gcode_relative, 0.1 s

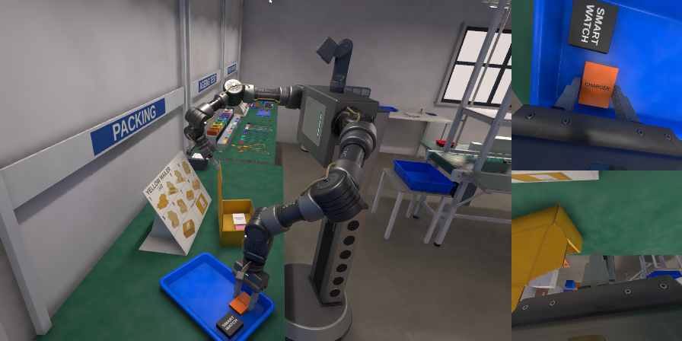R 523 -149 193, -53 19 -83, -11 -98 -15, 0. L 475 489 20, 19 15 -97, 63 -78 0, 54. Base. Camera 610 1115 774, -20 -89 -42, -98 18 8

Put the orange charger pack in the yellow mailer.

T2 G91 G1 X-0.1 Y-0.6 Z-0.3 A0.0 B0.0 C0.0 S50.9
